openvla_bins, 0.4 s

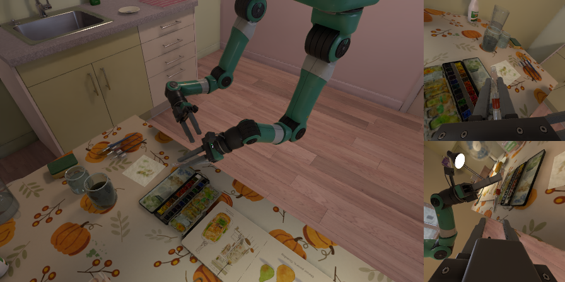R -64 -20 974, 42 80 -43, -54 60 59, 40. L -98 74 852, -85 42 31, -31 -89 34, 15. Base. Camera 734, -1 -73 -68

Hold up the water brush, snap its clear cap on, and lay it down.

128 128 128 128 128 128 128 141 128 142 81 192 149 23 128 128 128
